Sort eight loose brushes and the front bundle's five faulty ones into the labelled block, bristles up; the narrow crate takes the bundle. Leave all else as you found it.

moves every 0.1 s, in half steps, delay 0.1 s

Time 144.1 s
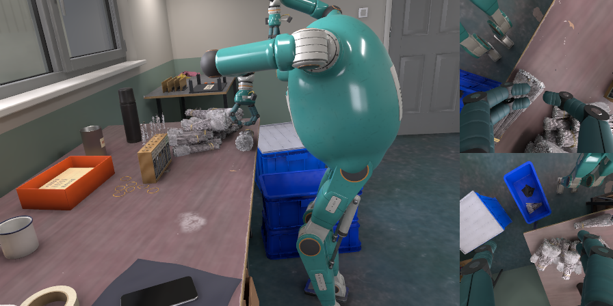C520 R550533702500600500466500406126t500425646i512574647m488574647e618505704 L503606608483595473406476476017t500518629i512483631m488483631e481534559

L523514512500552500500
L518510509500538500500
L510506506500526500500
L507504503500516500500
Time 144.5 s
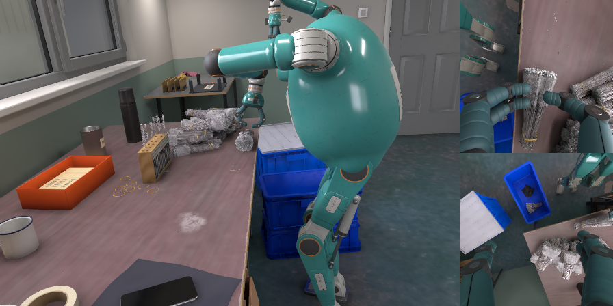C520 R550533702500600500466500406126t500425646i512574647m488574647e618505704 L508608611475595481403476511017t500518629i512483631m488483631e483533562

L506502502500510500500
L504502502502506501500
hold
hold
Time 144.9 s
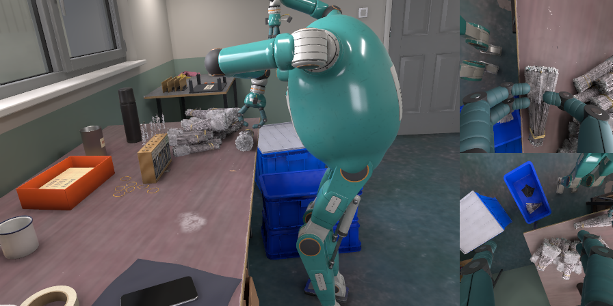C520 R550533702500600500466500406126t500425646i512574647m488574647e618505704 L509609611473595483405476518017t500518629i512483631m488483631e483533562

hold
hold
L490510494
L481522488
L481526488500502500500
